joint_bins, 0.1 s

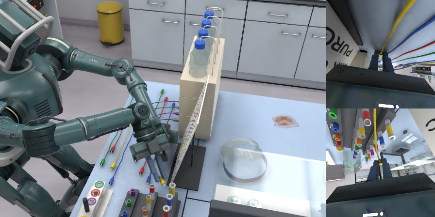R joints 118 25 -119 88 -107 89 -71, 595 -233 178, 47 -54 -70, 76 65 1, 12. L joints 92 -6 -118 51 -97 107 -37, 546 115 16, 1 72 -70, -100 1 0, 12. Torso joints 281. Base. Camera 766 -942 1048, -17 75 -64, 98 22 0

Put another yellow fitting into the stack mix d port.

128 129 128 130 127 127 128 1 128 127 128 127 128 129 128 0 128 128 128 128
